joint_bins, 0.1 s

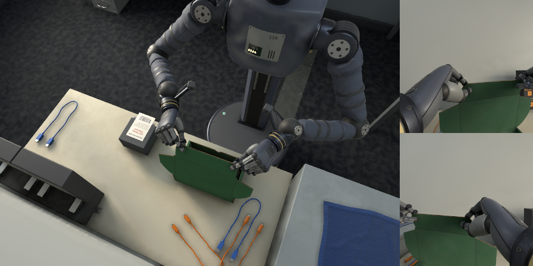R joints 13 41 -22 126 16 -24 62, 542 -128 262, 55 70 -45, 71 -11 70, 0, tips 17 41 123, 17 53 125, 7 45 64, -10 41 57, -22 41 52. L joints 19 34 -36 128 -11 -36 81, 535 45 261, 60 -66 -45, -70 -16 -69, 0, tips 17 -44 123, 16 -56 125, 6 -44 64, -10 -41 58, -21 -41 52. Torso joints 699. Base. Camera 837 98 1082, -40 -21 -89, -40 91 -4

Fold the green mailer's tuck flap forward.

117 117 134 123 113 149 120 0 128 128 128 128 128 128 128 128 128 128 128 128 128 128 128 112 114 138 122 99 151 129 0 128 128 128 128 128 128 128 128 128 128 128 128 128 128 128 128 128 128 128
